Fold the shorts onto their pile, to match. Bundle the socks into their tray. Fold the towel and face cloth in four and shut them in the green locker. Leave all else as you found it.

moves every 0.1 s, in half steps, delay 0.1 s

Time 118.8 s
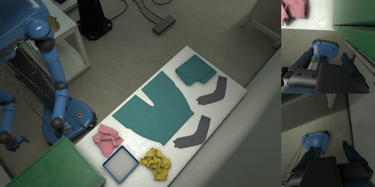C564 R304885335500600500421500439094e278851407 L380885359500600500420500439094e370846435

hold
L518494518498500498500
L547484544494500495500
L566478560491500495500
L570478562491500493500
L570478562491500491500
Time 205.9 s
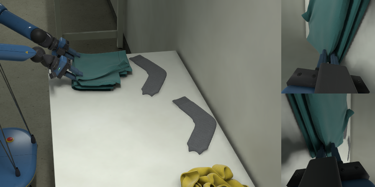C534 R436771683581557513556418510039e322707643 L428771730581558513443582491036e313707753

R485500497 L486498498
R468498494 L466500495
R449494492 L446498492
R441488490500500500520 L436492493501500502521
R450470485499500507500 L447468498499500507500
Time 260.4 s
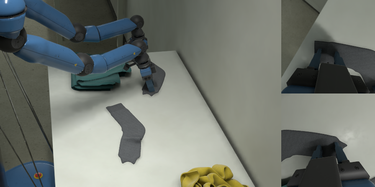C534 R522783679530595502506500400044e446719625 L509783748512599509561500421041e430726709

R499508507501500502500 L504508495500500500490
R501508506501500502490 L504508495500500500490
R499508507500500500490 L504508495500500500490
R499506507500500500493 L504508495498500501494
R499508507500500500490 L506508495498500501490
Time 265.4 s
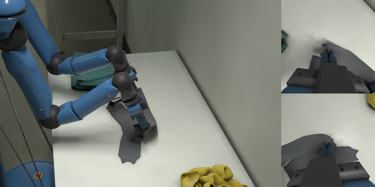C534 R510764577540591505509501400004e419752575 L499764636537591516559490420008e412742659

R474514466497500504500 L471514470498498505500
R475522473497500508500 L471520474499496512500
R475532477498500510500 L473532478499496516500
R474542480498500510500 L474542480497496517500
R475546481497500511500 L473548482497496517500
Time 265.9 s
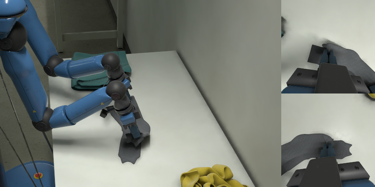C534 R503772571534594503509500400004e413753574 L492772630527595516563496422008e410742657

R475546486497500511500 L473546487497498517500
R485528492 L483528493499498512500
hold
hold
L500500500
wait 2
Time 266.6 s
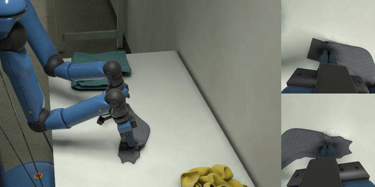C534 R500778569530595502509499400004e410754573 L488778628519597516564501423008e410742657

R492502497502500504500 L489502497498502501500
R484504495501502506500 L481504494496504502500
R481506494501504506500 L481506494496504505500
R484508495500504504500 L485508497496504505500
R487512497500502504500 L487512497
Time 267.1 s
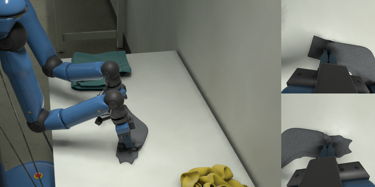C534 R496780567525597502507500400004e408754573 L484780627516598512562500421008e408744658

R490512498 L490516498498502501500
R495508498
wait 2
L500500500
hold
R500500500500500500510 L500500500500500500507
R500500500500500500509
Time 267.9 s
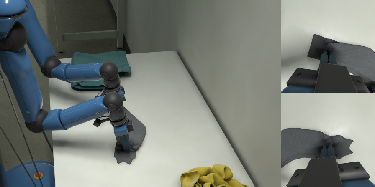C534 R495781567525597502507501400004e407755573 L484782627516598512561499421008e407744658

hold
hold
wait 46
R500500500500500500508 L500500500500500500508
R500500496 L497500504
R501500493500500500517 L496500505500500500516
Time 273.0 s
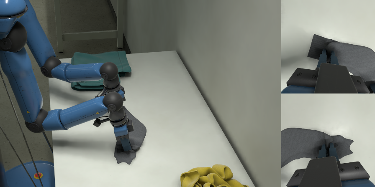C534 R495781567525597502507501400013e407755573 L483782627516598512561499421015e406745658

R500500491 L495500507
R500498491500500500512 L495500507500500500514
R500498491 L495500507
R501500493500500500509 L495500507500500500508
R501500493 L495500507
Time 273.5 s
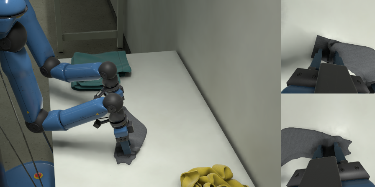C534 R495781565524597502507501400045e408754573 L482782629516598512561499421046e405746660

R500500491500500500508 L495500507500500500508
R500500491 L495500507
R500500491 L495500507
R500498491 L495500507
R501498493 L495500507
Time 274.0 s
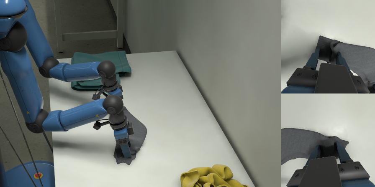C534 R496781562524597502507501400056e408754572 L481782631516598512561499421056e403747661

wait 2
R500500500
hold
R500496500500500500510 L500496500
R500476500 L498478501
R500458500 L498458501
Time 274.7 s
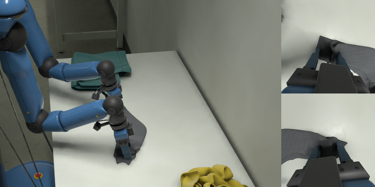C534 R496779562524597502507501400059e409754572 L480780632516598512561499421056e403747661

R497458504499498498500 L501454502501506497500
R495464512499494494500 L500460504504512494500
R490466523500492491500 L497464511505518488500
R482468539502492490500 L493464517504520487500
R472472555503492492500 L488468524505520488500
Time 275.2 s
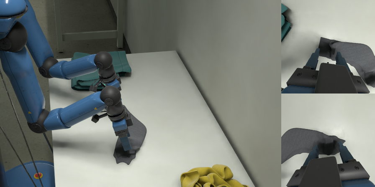C534 R493769567530595504512500401066e408754573 L479769634525596512550497414056e402748662

R465476567501492493500 L486472530505520488500
R460482575500492491500 L483478533505520488500
R459488577503492492500 L482484534503518489500
R461492576502492495500 L483490533502516490500
R466496569502494495500 L486494530503514492500
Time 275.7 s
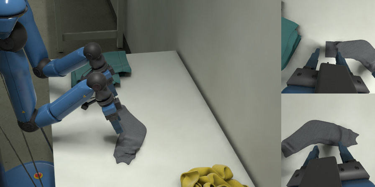C534 R483764587537593507519499402066e396756575 L475763643538592509534496406056e393752668

R479498542 L491498518
L496500505502502499500
hold
hold
hold
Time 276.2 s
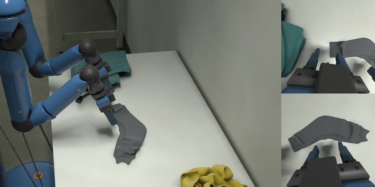C534 R480764592538592508520500402066e393756575 L474763645539591509530496405056e390753669

R498500501
R510500506498500501504 L498496514499500498538
R531504513498500505500 L494492537501502497500
R548510518498502510500 L492486558504504495500
R555516519497502513500 L492482572504504494500
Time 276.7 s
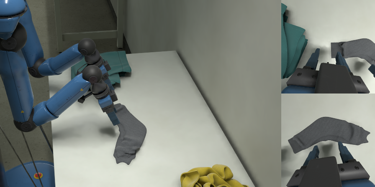C534 R485765594535593507520500402070e401755577 L473762650541591509529497404061e387753672

R552522518498502514500 L489482580504504494500
R547530517499502516500 L487480583505506493500
R539534514497500515500 L487478583505506493500
R529536508497500515500 L487478581505504493500
R518540504497500515500 L488480573505504493500
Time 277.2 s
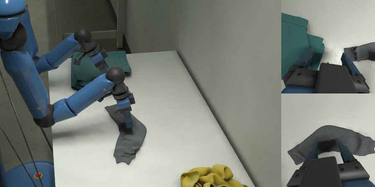C534 R497773599521598504519500402070e417752580 L470756673547587510524498403094e380755678

R510542502496500513500 L490484564504504494500
R505532502498500510500 L493490544503502496500
R503514501 L497496520
hold
hold
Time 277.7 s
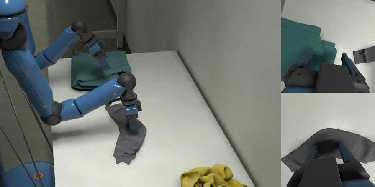C534 R500781599512599502519500402070e420751581 L468753685551585511521500402094e377755680

hold
hold
hold
R500498500
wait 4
R498504501
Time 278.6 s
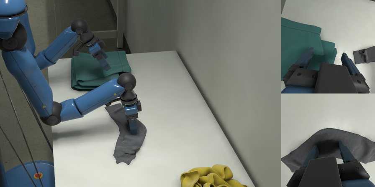C534 R500781599512599503519500402070e420751581 L468753685551585511521500402094e377755680

R498506501
R500506500
R500506500
R500506500
R500506500
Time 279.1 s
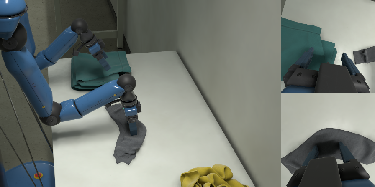C534 R500783599512599503519500402070e419752581 L468753685551585511521500402094e377755680

R500506500
R500506500
hold
hold
R500506500498500501493
hold
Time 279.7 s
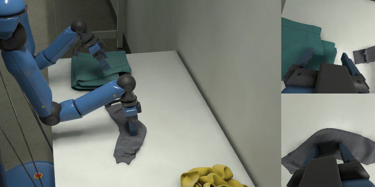C534 R500783599512599502519500402070e419751581 L468753685551585511521500402094e377755680

hold
R500506500500500500504
hold
hold
R502506499500500500492
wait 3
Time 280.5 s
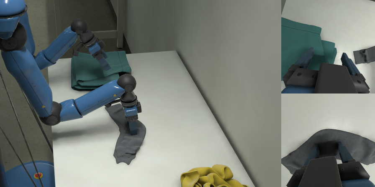C534 R500783599512599502519500402064e419751581 L468753685551585511521500402094e377755680

hold
hold
R499508498500502500493
R499506498
hold
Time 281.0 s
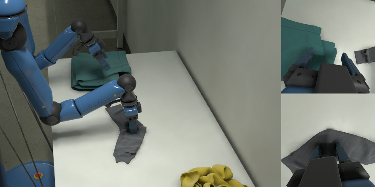C534 R500783599512599502518500402049e419751581 L468753685551585511521500402094e377755680

hold
R499508498500500500492
hold
R500506500
hold
R499506498498500501493
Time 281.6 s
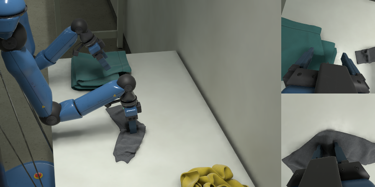C534 R500783599512599502518500402042e419751581 L468753685551585511521500402094e377755680

hold
hold
hold
R500508500500500500493
hold
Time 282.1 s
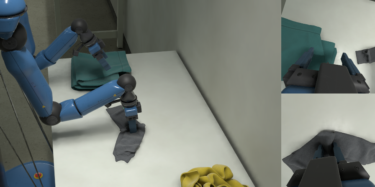C534 R500783599512599502518500402029e419751581 L468753685551585511521500402094e377755680

R499506498
hold
R499508498501500502492
hold
R499506498
hold
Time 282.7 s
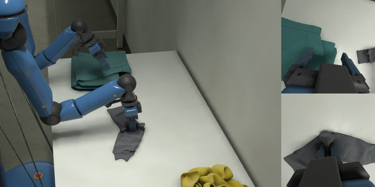C534 R500783599512599502518500402021e420751581 L468753685551585511521500402094e377755680

R498506501500500500493
hold
hold
R499508498
R499506498500500500493
hold
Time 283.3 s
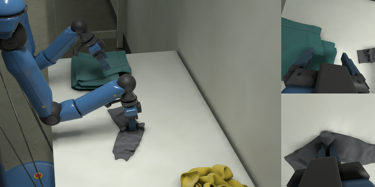C534 R500783599512599502518500402010e419751581 L468753685551585511521500402094e377755680

hold
hold
R500508500498500501495
R500508500498500501495
hold
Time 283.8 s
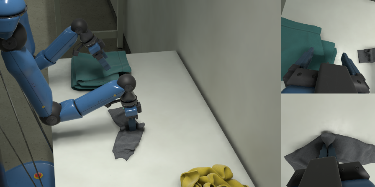C534 R500783599512599502519499402008e419751581 L468753685551585511521500402094e377755680

R499506498
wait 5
R500508500
hold
hold
hold
R499504498 L502498499
R499496498e497490499 L502488499e498490501
R500484500e497478499 L500476500e497476499
R500470500e497466499 L500468500e496466500
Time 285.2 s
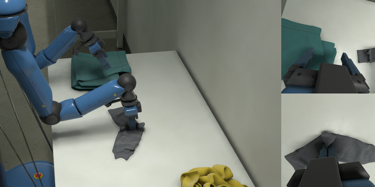C534 R500781599512599502519499402008e419749581 L468750684551585511521500402094e378753680

R497458499e500460500 L498458501e500460500
R497448499e503458501 L498448501e506458499
R500450500e503458501 L500450500e504458500
R503454501e503458501 L502456499e502458499
R500458500e502458499 L500458500e500460500
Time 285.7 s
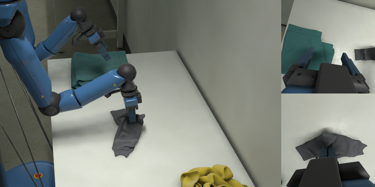C534 R500767599512599502518499402008e420737581 L468736684551585511521500402094e379741680

R500458500e500460500 L500458500e500460500
R500460500e500460500 L500462500e496460500
R500460500e500460500 L500462500e496460500
R498460501e500460500 L500458500e498460501
R500458500e500460500 L500458500e498460501
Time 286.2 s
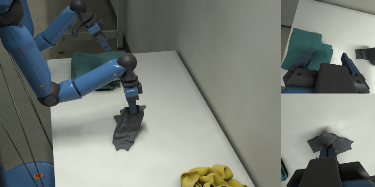C534 R500756599512599502518499402008e420726581 L468725685551585511521500402094e379730680

R500460500e500460500 L500460500e497460499
R499458498e500460500 L500458500e498460501
R499460498e499460498 L500460500e497460499
R500460500e500460500 L498460501e497460499
R500460500e500460500 L498460501e497460499
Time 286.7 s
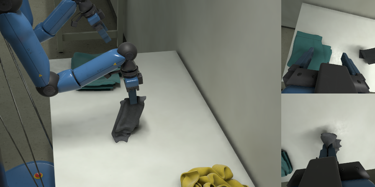C534 R500746599512599502518499402008e419715581 L468715685551585511521500402094e379718680

R500460500e500460500 L500460500e497460499
R500464500e497460499 L500466500e494460501
R498474501e497464499 L499474498e488464499
R498486501e497480499 L499486498e491480500
hold
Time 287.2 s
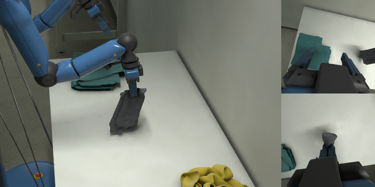C534 R500738599512599502518499402008e419705581 L468707684551585511521500402094e377709680

hold
hold
hold
hold
hold
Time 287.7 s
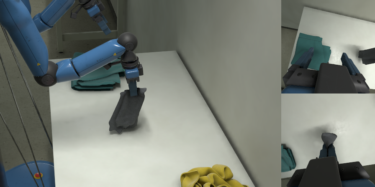C534 R500738599512599502518499402008e419705581 L468707684551585511521500402094e377709680

hold
hold
hold
hold
hold
